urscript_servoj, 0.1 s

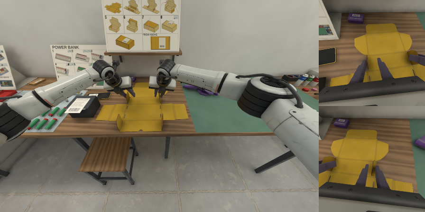R joints 88 6 -92 59 -111 63 60, 687 5 54, 50 14 -86, 1 -99 -15, 26. L joints 76 33 -73 76 -118 68 46, 684 185 54, 51 -12 -85, 1 -99 15, 43. Torso joints 301. Base. Head 0 43. Camera 153 0 456, 73 0 -68, 0 -100 0
servoj([1.5313, 0.1106, -1.6093, 1.0252, -1.9429, 1.0937, 1.0428]) # right
rq_move(204) # right
servoj([1.3344, 0.5810, -1.2784, 1.3286, -2.0607, 1.1917, 0.7976]) # left
rq_move(169) # left
set_torso([0.301])
set_base([0.000, 0.000, 0.0000])
set_head([-0.0005, 0.7496])

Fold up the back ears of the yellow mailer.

servoj([1.5404, 0.0540, -1.6670, 0.9692, -1.9756, 1.1598, 1.0179]) # right
rq_move(255) # right
servoj([1.3553, 0.5459, -1.3416, 1.3090, -2.1401, 1.2520, 0.7997]) # left
rq_move(227) # left
set_base([0.000, 0.000, 0.0002])
